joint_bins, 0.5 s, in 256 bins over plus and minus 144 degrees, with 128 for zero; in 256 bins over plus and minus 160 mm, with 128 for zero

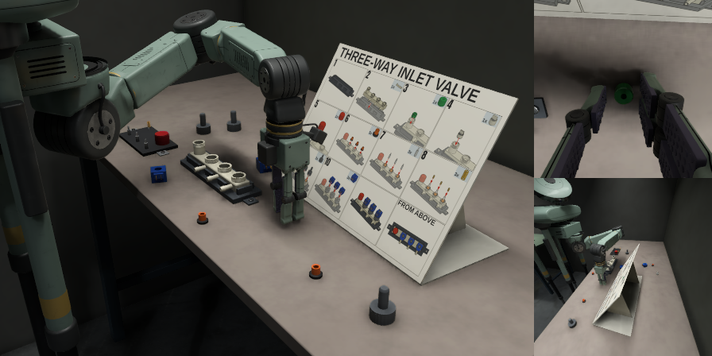R joints -29 103 82 129 75 88 -98, 515 -221 876, 0 0 -100, -4 -100 0, 32. Torso joints 619. Base. Camera -29 -991 1391, 49 75 -44, 83 -56 -2

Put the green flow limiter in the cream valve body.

128 128 128 128 128 128 128 20 128 128 128 128
